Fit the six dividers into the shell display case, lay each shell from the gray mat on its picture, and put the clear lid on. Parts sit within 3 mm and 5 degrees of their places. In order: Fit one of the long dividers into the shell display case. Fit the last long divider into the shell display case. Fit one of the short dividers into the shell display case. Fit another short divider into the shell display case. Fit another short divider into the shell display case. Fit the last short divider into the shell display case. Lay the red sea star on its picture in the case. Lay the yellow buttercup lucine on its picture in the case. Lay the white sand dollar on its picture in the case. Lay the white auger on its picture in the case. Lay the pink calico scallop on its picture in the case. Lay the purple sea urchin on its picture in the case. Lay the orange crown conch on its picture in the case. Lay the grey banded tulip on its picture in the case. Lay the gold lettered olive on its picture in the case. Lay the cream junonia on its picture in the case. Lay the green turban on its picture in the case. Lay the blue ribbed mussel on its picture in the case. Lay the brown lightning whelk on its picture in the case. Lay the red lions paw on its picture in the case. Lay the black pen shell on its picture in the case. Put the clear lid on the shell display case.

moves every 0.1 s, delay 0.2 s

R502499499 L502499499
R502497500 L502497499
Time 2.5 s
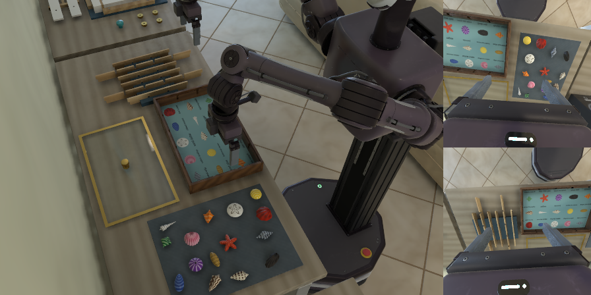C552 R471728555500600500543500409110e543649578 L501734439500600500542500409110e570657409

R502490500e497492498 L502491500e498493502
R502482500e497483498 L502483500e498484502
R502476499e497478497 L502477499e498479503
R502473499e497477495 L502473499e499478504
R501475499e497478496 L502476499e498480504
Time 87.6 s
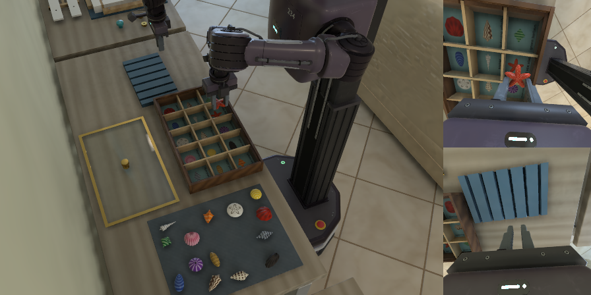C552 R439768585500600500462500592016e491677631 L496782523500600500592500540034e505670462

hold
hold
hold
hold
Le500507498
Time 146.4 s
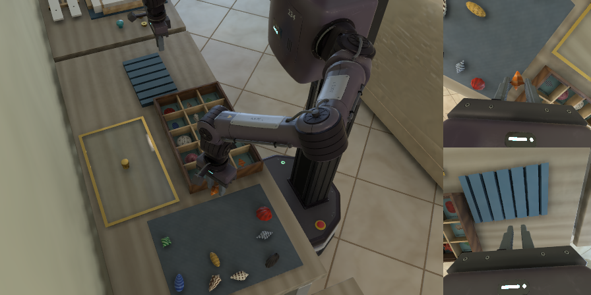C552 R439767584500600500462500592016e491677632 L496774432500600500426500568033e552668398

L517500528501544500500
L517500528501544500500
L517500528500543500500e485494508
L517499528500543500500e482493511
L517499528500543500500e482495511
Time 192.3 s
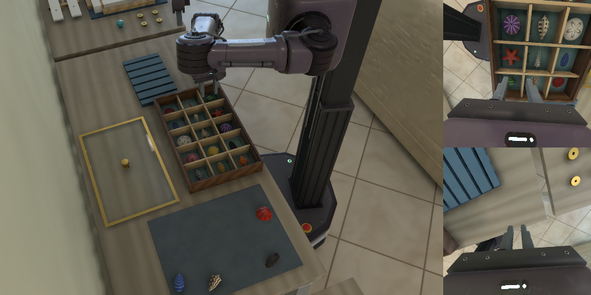C552 R454767623500600500488500599016e517677654 L486775530499600500406500465038e484676466

L494499434500503500500
L495500435499503499500e527490447
L495500434499503499500e532491450
L494499433500503500500e538493452
L493499433500503500500e542497455
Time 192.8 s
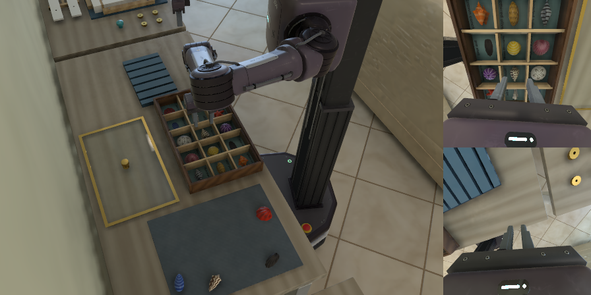C552 R454767623500600500488500599016e517677654 L483775493500600500404500471042e495671432

L494500433500503500500e545507460
L494500433499503501500
L494499433499503501500
L494499434500503500500e541511478
L494500434500503500500e535509484
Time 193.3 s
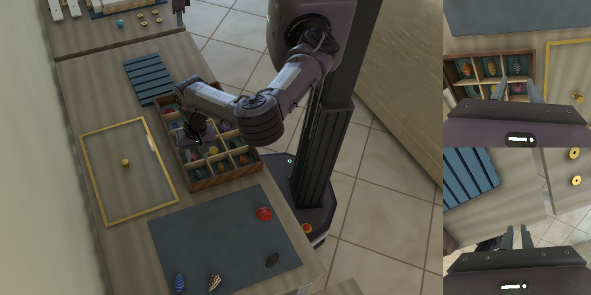C552 R454767623500600500488500599016e517678654 L479775456500600500403500476042e521671408

L494500433499504500500
L493499434499504500500
L494500434500503500500
L493500434500503500500
L493499434499503500500
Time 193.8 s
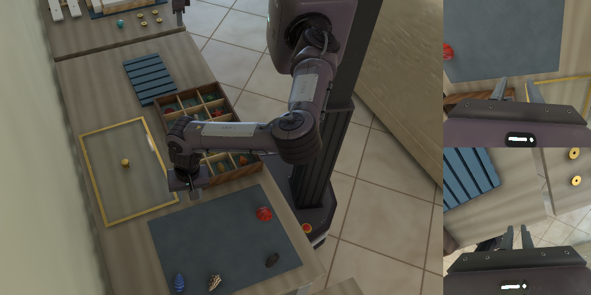C552 R454767623500600500488500599016e517677654 L476775419500600500402500482042e540674400

L493499435499503501500
L494500436499504501500
L494501440
L495504447499503500500
L496510462
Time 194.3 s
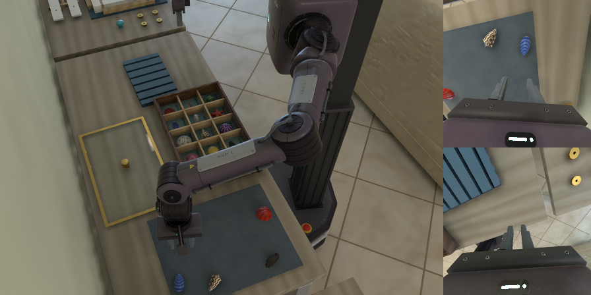C552 R454767622500600500488500599016e517677654 L473775382500600501401500488042e540675400

L497516476
L499515489
L501510497
hold
hold
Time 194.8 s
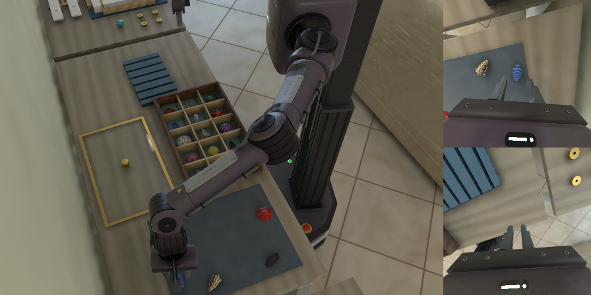C552 R454767622500600500488500599016e517677654 L472782366500600500400500491042e529679403

L501499501
hold
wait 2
L502499502
L502498503
hold
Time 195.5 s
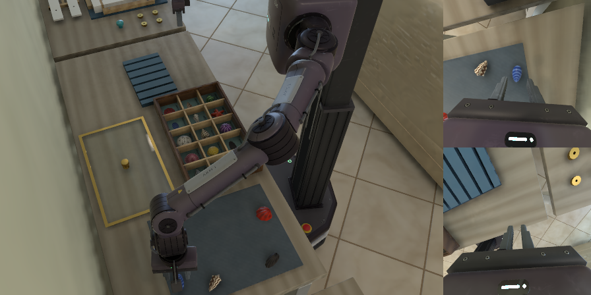C552 R454767622500600500488500599016e517677654 L472782366500600500400500491042e529680404

L501499501
hold
hold
L501505501500501500500
L501511501
L500517500
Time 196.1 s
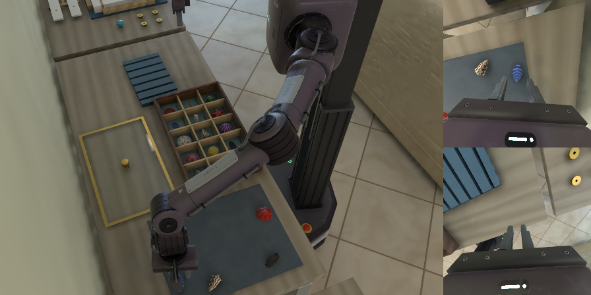C552 R454767622500600500488500599016e517677654 L472783367500600500400500491042e529680403

L500520500
L501520501
L502517500
L501511501
L501505501
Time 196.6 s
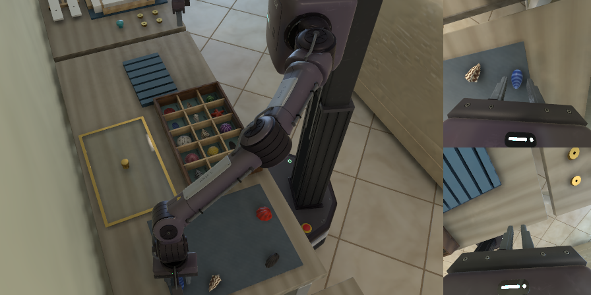C552 R454767622500600500488500599016e517677654 L471793367500600500400500491042e525685405

L502502501
hold
hold
L501498500500500500480
hold
L501499501
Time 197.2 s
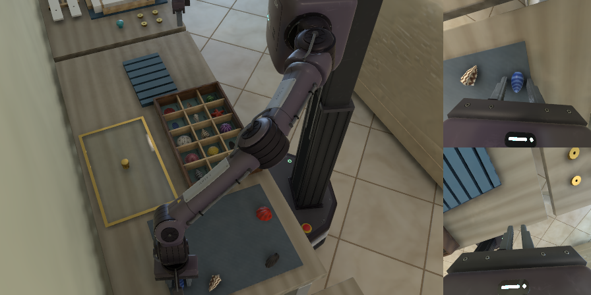C552 R454767622500600500488500599016e517677654 L472796367500600500400500491042e524687406

hold
hold
hold
hold
hold
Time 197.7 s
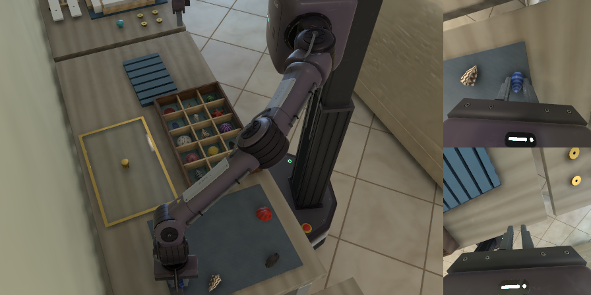C552 R454767622500600500488500599016e517677654 L472796367500600500400500491025e524687406

L501490501
L501480501500501500500
L501470503500502500500
L501463509500504500500
L500463525500513500500
L499469542500523500500
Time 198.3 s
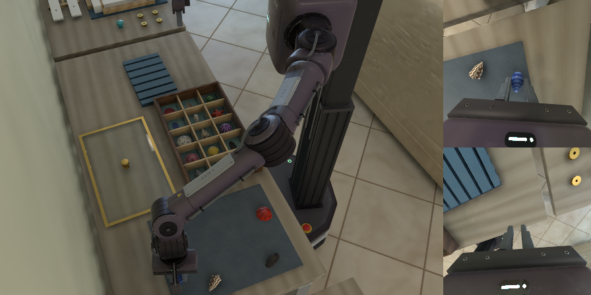C552 R454767622500600500488500599016e517677654 L471786367500600500400500494025e527683404

L498479555500530500500
L496489563501535500500
L496496566501537499500
L496499566500537499500
L496500566500537500500
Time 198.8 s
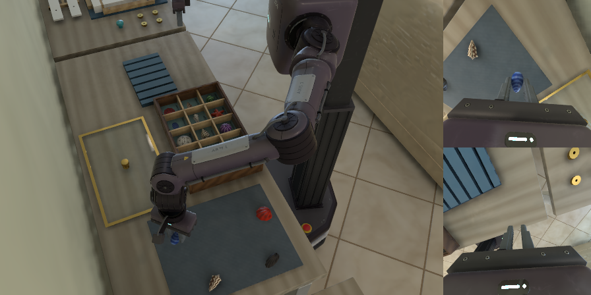C552 R454767623500600500488500599016e517677654 L469774394500600500410500545025e537675400

L497500566501536500500e480493508
L497499566501536500500e473492512
L496498566501537500500e468494516
L496500566500537500500e464495520
L496500565500536500500e462496524
